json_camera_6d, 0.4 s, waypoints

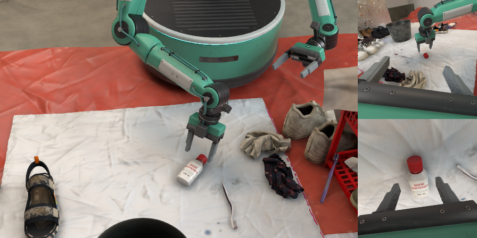R 65 109 1698, -21 86 46, 84 40 -37, 72. L 367 -164 1759, -71 59 -38, -63 -29 72, 110. Camera 1335, 3 -71 -70
{"right": {"position": [0.065, 0.109, 1.698], "rotation": [0.503, -0.304, 0.809, 0.838, 0.401, -0.371], "gripper": 0.072}, "left": {"position": [0.367, -0.164, 1.759], "rotation": [-0.314, -0.753, -0.579, -0.626, -0.294, 0.723], "gripper": 0.110}}

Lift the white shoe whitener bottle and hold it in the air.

{"right": {"position": [0.033, 0.179, 1.699], "rotation": [0.513, -0.297, 0.805, 0.830, 0.409, -0.379], "gripper": 0.072}, "left": {"position": [0.367, -0.164, 1.759], "rotation": [-0.314, -0.752, -0.579, -0.625, -0.295, 0.722], "gripper": 0.110}}
